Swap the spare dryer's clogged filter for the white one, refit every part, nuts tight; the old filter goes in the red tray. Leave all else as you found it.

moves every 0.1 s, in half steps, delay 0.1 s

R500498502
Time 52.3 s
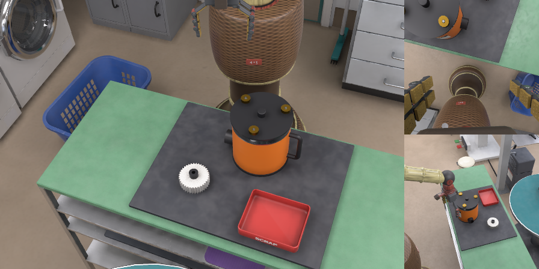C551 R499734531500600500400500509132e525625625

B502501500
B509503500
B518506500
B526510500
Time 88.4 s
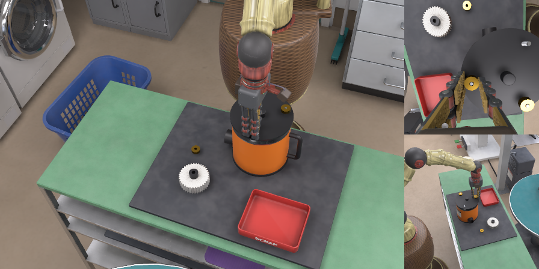C551 R517762467500600500525500597025e531639557

R498498504500388500500
R498496504500386500500
R498496502500386500500
R498496502500388500500
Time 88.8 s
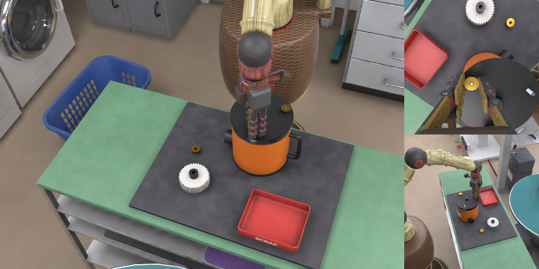C551 R517762467500600500446500584025e531639557

R498496502500388500500
R498496502500386500500
R498496502498386500500
R498496502498388500500
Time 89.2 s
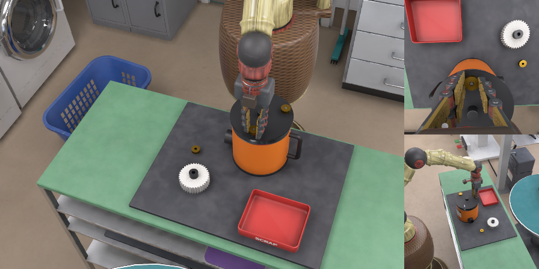C551 R517762467500600500401500517025e531639557

R498496502500388500500
R498498500500386500500
R498498500500386500500
R498496500500388500500
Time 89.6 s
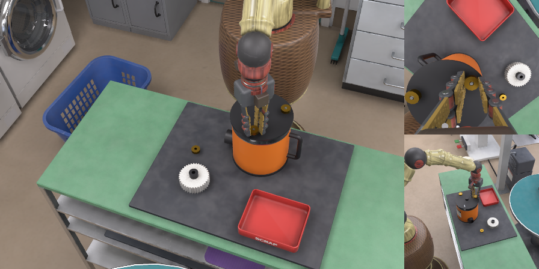C551 R517762467500600500421500439025e531639556

R500496502500388500500
R500496502498386500500
R500496502498386500500
R500496502498386500500
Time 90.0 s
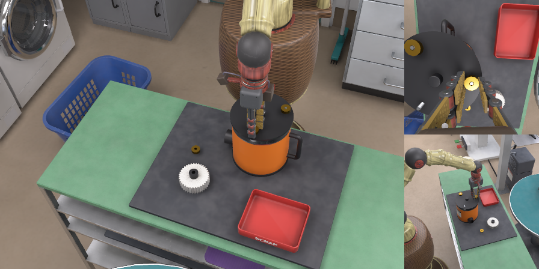C551 R517761467500600500492500400025e531639556

R500496502498388500500
R500496502498388500500
R500496502498388500500
R500496502498392500510
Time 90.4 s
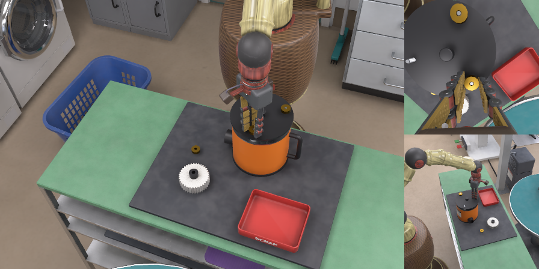C551 R517761466500600500575500434025e531639556

R500496502498424500500
R500498504498462500500
R500498504500486500500
hold
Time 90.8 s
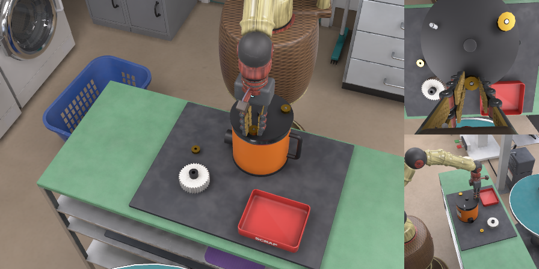C551 R517761466500600500594500465026e531639557

hold
R498496502
hold
hold
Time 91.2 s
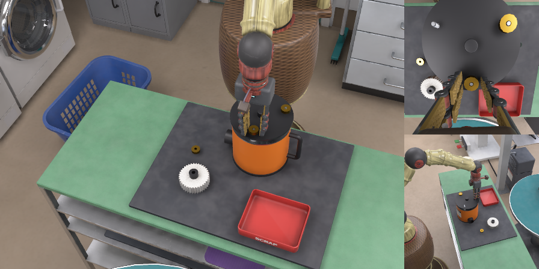C551 R517761467500600500594500466035e531639557

hold
R500496502498546500500
R500496502498592500500
R498496504500612498500
R498498502500614498500
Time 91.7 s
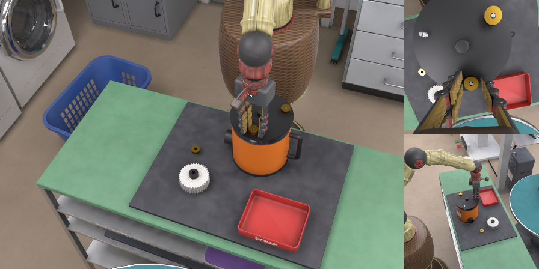C551 R517761466500600500571500430035e531639557

R498498502500614500500
R498498502500614500500
R500496502500614500500
R498496502500614500500
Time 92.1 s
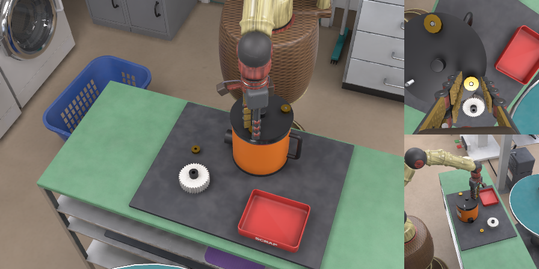C551 R517762466500600500495500400035e531639557

R498496502500614500500
R498496504500614498500
R500496504500614498500
R498498504500614500500
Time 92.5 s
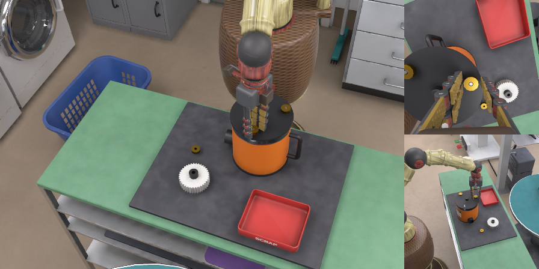C551 R517761466500600500416500445035e531639557

R498498502500612500500
R500496502500612500500
R500496502500614498500
R498496504500614498500
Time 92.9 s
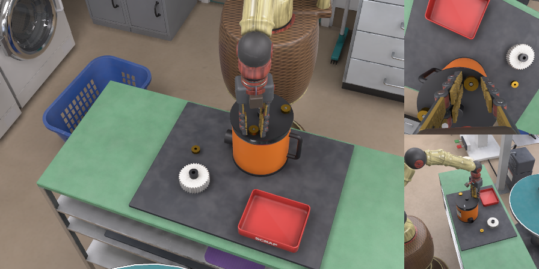C551 R517761466500600500403500525035e531639557

R498498504500614500500
R498498504500614500500
R500496502500614500500
R500496502500614498500
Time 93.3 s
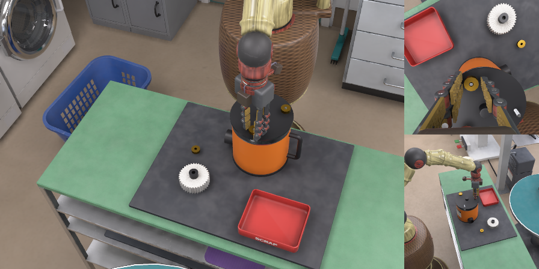C551 R517762467500600500445500583035e531639557

R500496502500614498500
R500498504500614500500
R500496504500614500500
R500496504500614500500
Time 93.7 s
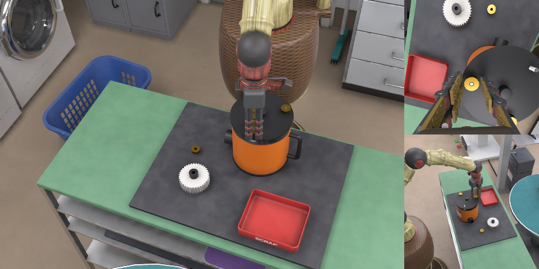C551 R517762467500600500525500597035e531639557

R498496502500614500500
R500498502500612500481
R500498502500612500500
R500498502500606500500
